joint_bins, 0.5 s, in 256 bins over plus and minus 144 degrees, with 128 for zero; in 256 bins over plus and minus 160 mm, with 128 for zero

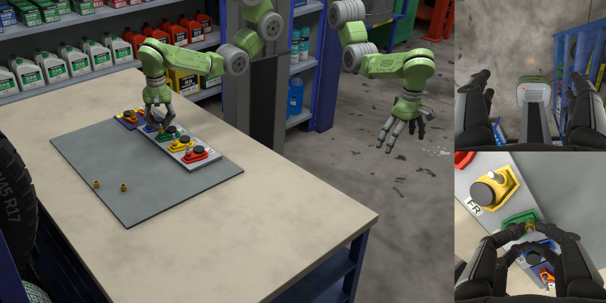R joints 87 -33 75 72 117 152 142, 101 -540 74, 0 0 -100, -38 -93 0, 10, tips 18 -13 146, 18 13 146, -18 5 144, -18 -6 144. L joints -15 42 -4 76 118 151 -137, 601 57 76, 0 0 -100, 0 -100 0, 126, tips 18 74 147, 18 -74 147, -18 -74 147, -18 74 147. Torso joints 748. Base. Camera 1335 -1005 826, -72 42 -55, 51 86 -1

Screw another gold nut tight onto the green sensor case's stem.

128 129 124 132 126 131 142 0 128 127 129 129 131 130 128 130 129 128 126 129 128 128 128 128 129 127 129 255 128 128 128 128 128 128 128 128 128 128 128 128 131 128 128 128
